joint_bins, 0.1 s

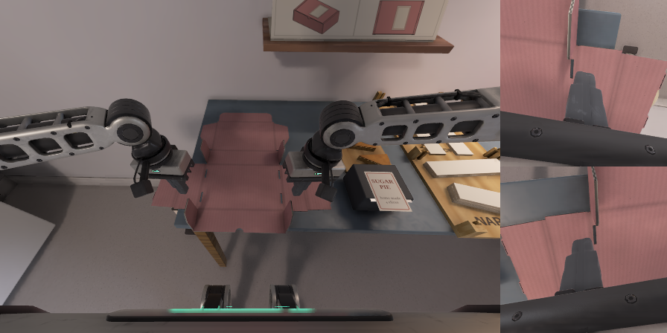R joints 88 44 -107 121 82 -68 71, 346 -118 82, -2 14 -99, -12 98 14, 0. L joints 71 55 -88 121 79 -78 57, 352 170 81, -3 -14 -99, 16 98 -14, 0. Torso joints 405. Base. Head 0 53. Camera 114 0 490, 60 0 -80, 0 -100 0

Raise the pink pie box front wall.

129 125 129 125 130 127 120 0 128 121 127 125 124 127 134 1 128 128 128 128 128 128
